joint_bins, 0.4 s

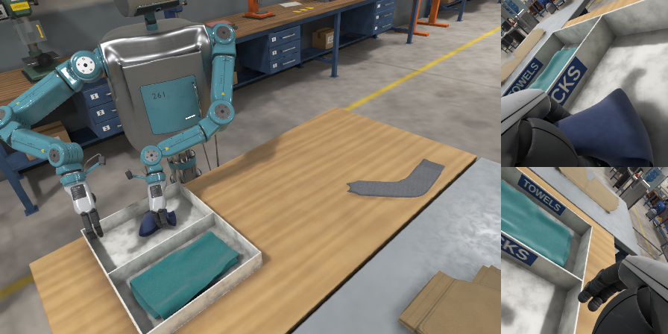R joints 27 69 -41 118 38 -58 49, 449 -342 931, 0 0 -100, 100 0 0, 59, tips 15 10 125, 21 84 126, 4 84 125. L joints 49 -15 -88 65 7 -76 80, 410 -165 826, 0 0 -100, -99 13 0, 5, tips 20 -35 125, 21 -56 127, 5 -53 125. Torso joints 370. Base. Camera 1301 -170 1594, -77 29 -57, 41 91 -8

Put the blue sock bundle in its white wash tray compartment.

128 128 128 128 128 128 128 159 128 128 128 128 128 128 128 128 128 128 128 128 130 128 127 128 31 124 153 138 129 107 135 128 115 131 128 128 128 128
